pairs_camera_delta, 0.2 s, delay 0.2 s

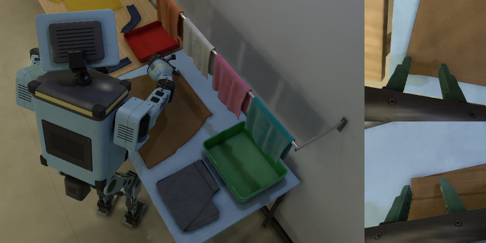R -38 -307 2216, 56 15 81, 51 72 -48, 46. L -448 -211 2161, 1 56 83, 50 72 -48, 46. Base. Camera 1730, -1 -55 -84

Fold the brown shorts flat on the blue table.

R: position x=+0 y=+2 z=+3 rotation rx=+0.1 ry=-0.1 rz=-0.1 | L: position x=+0 y=+2 z=+3 rotation rx=+0.1 ry=+0.0 rz=+0.0 | base forward=+0 left=+0 turn_left=+0.0
